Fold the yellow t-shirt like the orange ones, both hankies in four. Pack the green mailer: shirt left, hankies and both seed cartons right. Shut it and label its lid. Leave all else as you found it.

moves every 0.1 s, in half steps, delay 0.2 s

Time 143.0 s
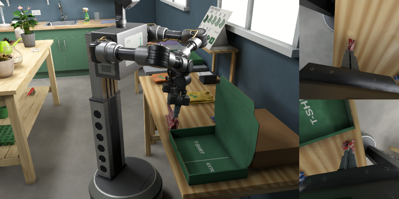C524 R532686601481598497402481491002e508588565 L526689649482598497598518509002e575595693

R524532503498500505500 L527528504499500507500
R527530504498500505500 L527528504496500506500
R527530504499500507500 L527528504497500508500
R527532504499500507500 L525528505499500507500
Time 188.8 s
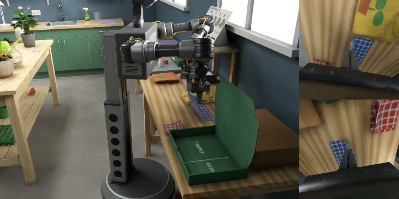C524 R566680631501600505401501485002e559584574 L559680681498599485599504515002e593583735

R485512499498500502500 L485512499501500504500
R492506500
L496502499500500502500
L500500500
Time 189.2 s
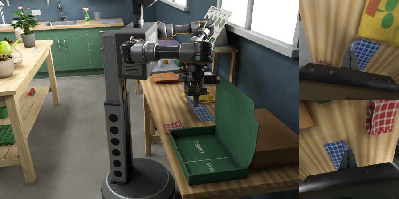C524 R563683631500600505401500485002e559586573 L555683681494599485599508515002e593586734

hold
hold
hold
R506500499500500502500 L504500501500500502500
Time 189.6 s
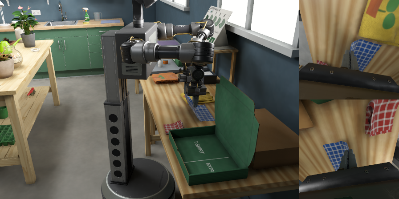C524 R562684631499600505401500485002e559586574 L555684681493599485599509515002e593587734

R510502500501500504500 L511502502499500504500
R519504502499500506500e504496509 L519506502499500506500
R524506505498500509500 L526508505500500508500
R532506506498500511500 L532510508498500513500e500508541
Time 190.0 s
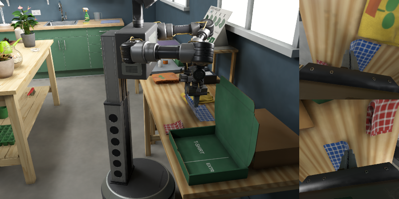C524 R564684631497600505401497485002e559586574 L557684681491598485598511515002e593587737

R534510505498500513500 L536510507497500515500e499510543
R538514505498500513500 L538514507497500515500e498514539
R536516505498500511500 L538516507499500515500e497516527
R535518503498500509500 L538518507499500515500e498514521
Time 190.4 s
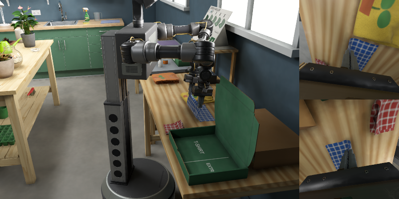C524 R570686632489599504402490485002e561587578 L563686682483597483597519514002e593589743

R535520503497500507500 L536522505499500515500
R536524505499500506500 L534526505498500513500
R536524505499500506500 L532524506500500512500
R531528504499500506500 L532524506501500514500
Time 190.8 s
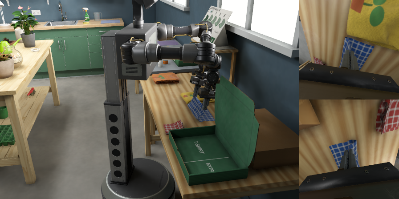C524 R579690633482598503403483485002e564591586 L572691683472594483594531514002e593593749

R529528502499500506500 L529526504501500514500
R527530505499500506500 L529530504500500512500
R527532503497500507500 L527532505500502512500
R525534503497500507500 L526532505500502512500
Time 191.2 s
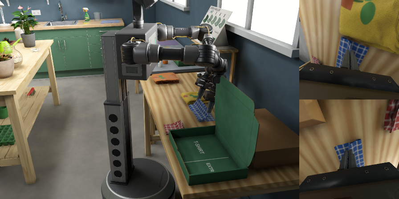C524 R585695634478597503403478485002e565595591 L578696684464592483591539514002e593597748

R525536503497500507500 L524532505500502512500
R521534502499500504500 L519530504502500510500
R516526501499500504500 L517524503502500508500
R512520500 L513518502501500506500
